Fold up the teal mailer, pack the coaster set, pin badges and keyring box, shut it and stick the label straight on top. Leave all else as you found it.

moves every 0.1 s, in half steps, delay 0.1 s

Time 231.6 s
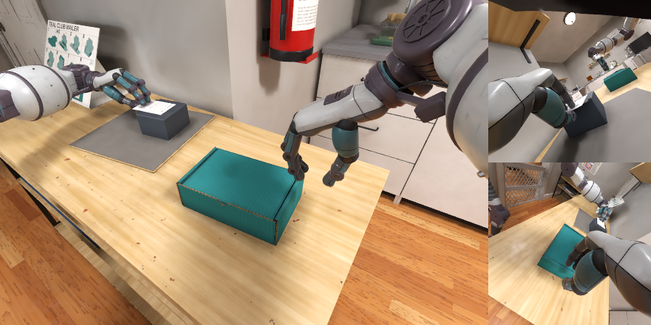C538 R530574337502600499412502547030t521533653i530583655m506583654e555520218 L414587444574564479438577517007t521457653i530431654m505429654e336552359

hold
Lt501495499i500503499
Lt501494499i500504499m501504499
Lm501504498
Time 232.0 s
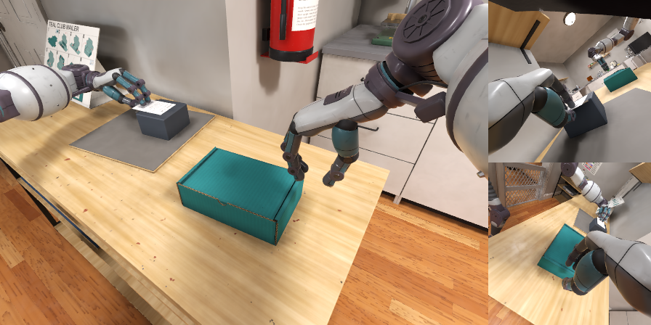C538 R530574337502600499412502547030t521533653i530583655m506583654e555520218 L414587444574564480438577517005t521455652i530431654m505429655e336552359

L502502499t501493498i500505499
L502502499m500505498
hold
Lt501495498
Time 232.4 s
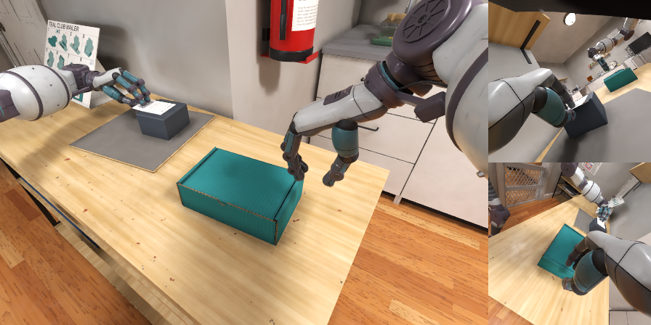C538 R530574337502600499412502547030t521533653i530583655m506583654e555520218 L414586444574564479438577517003t522454652i530431654m506429654e336552359

hold
hold
hold
L500502500
hold
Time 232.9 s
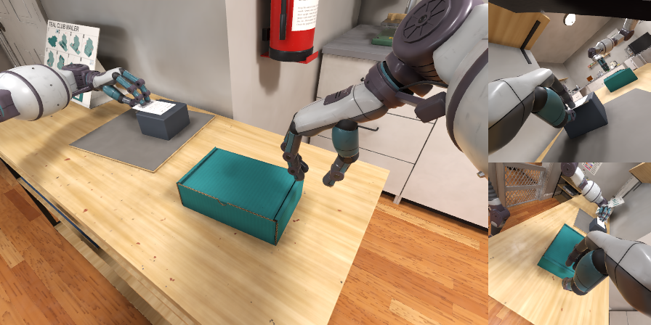C538 R530574337502600499412502547030t521533653i530583655m506583654e555520218 L414586444574564479439577517003t522455652i530432654m506430654e336552359

hold
hold
Le488496501
Le478490504
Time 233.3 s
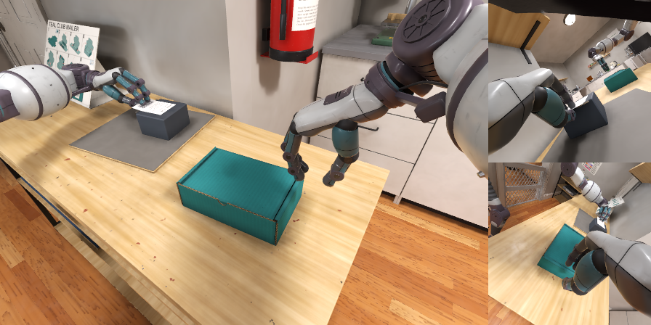C538 R530574337502600499412502547030t521533653i530583655m506583654e555520218 L414586444574564479438577517003t522454652i530432654m506430654e336552359

Le473486506
Le473484508
L500504500e475482507
Le475482507
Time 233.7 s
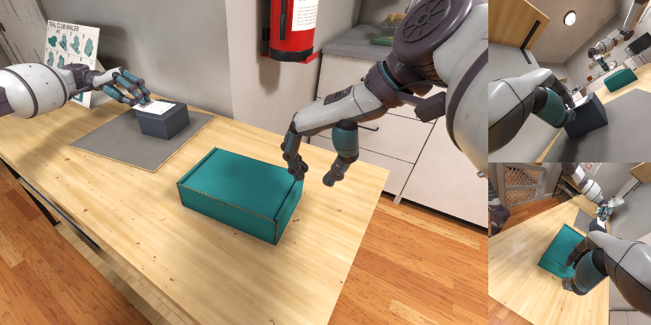C538 R530574337502600499412502547030t521533653i530583655m506583654e555520218 L414586444574564479438577517003t522454652i530432654m506430654e332549361

Le477480508
L500502500e479482508
L498492501e480486504
L498480501e481492499
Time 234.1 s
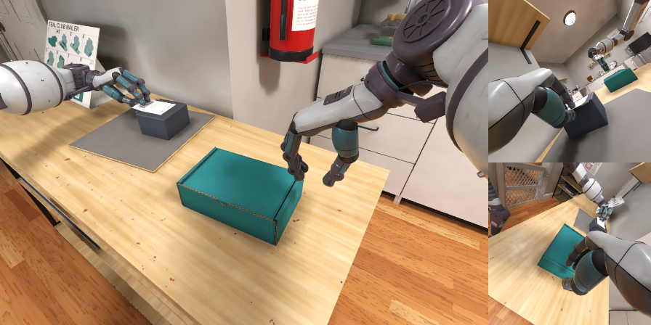C538 R530574337502600499412502547030t521533653i530583655m506583654e555520218 L414586444574564479438577517002t522454652i530432654m506431654e327545363

L498468501i500504498
L496462501m500503499
L496456501t500497500m500502499
L501450496
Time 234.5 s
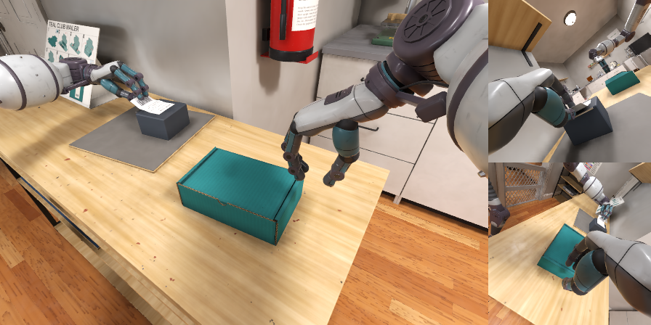C538 R530574338502600499412502547030t521533653i530583655m506583654e555520218 L414580444574564479438576517000t522452651i530435653m506433653e323544363

L514448484
L532452466500496500500t500496499e457508479
L554464441501486498500i500503500m500502500e438526457
L567476421501476498500e421542435
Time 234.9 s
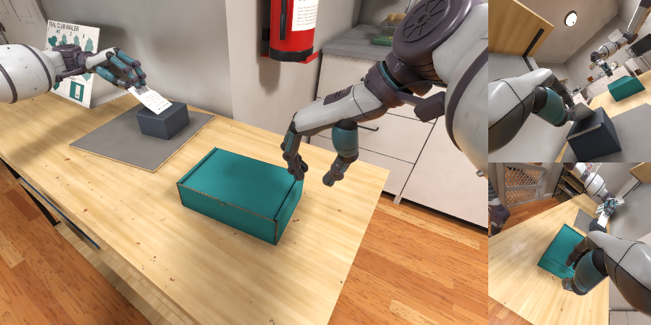C538 R530574338501600499412502547030t521533653i530583655m506583654e555520218 L417570441573565480437576517000t522452652i530434653m506433653e317544360

L575490406501464496500m500502499e419552419
L578496401501456496500t500496499i499504499m500503499e422550414
L580500400501454496500m500501499e439548416
L578500403503454495500m500501500e453536430
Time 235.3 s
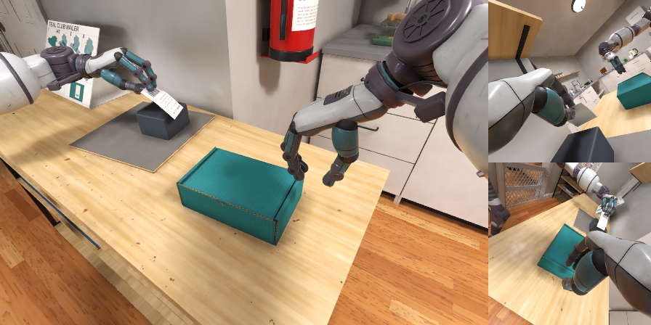C538 R530574338501600500412502547030t521533653i530583655m506583654e555520218 L432567424576565498435576502000t522451652i530435654m506434653e300552346

L565496421502462493500e465516458
L543496446503474495500t501495499m500502500e477498484
L529502465501482498500e484488501
L527500471501484498500e485474515
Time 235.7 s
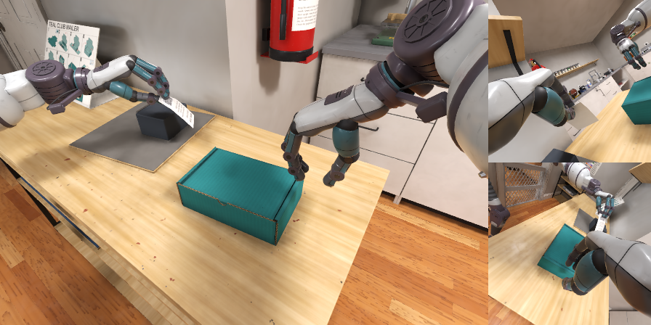C538 R530574337501600499412502547030t521533653i530583655m506583654e555520218 L445566408575563519438577486000t522452652i529435654m505434654e292555338

L529500469501486498500t501494498i500505498m501503498e485452535
L528498467501486498500e483422559
L526498468499486498500e491408569
L529498463499484498500e507416569
